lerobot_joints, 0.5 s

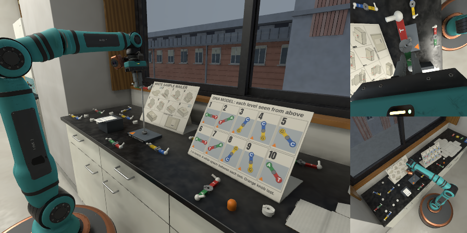R joints -17 -8 95 -10 95 -82, 547 108 1095, 2 -17 -98, -99 -14 0, 15. Base. Camera 57 -864 1231, 58 76 -28, 80 -60 -1
{"j1.pos": -16.9, "j2.pos": -8.5, "j3.pos": 94.7, "j4.pos": -9.9, "j5.pos": 95.2, "j6.pos": -81.8, "grip.pos": 14, "forward.pos": 0.0, "left.pos": 0.0, "turn_left.pos": 0.0}

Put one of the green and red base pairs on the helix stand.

{"j1.pos": -16.8, "j2.pos": -9.0, "j3.pos": 104.7, "j4.pos": -9.9, "j5.pos": 86.0, "j6.pos": -80.3, "grip.pos": 8, "forward.pos": 0.2, "left.pos": 0.0, "turn_left.pos": 0.0}
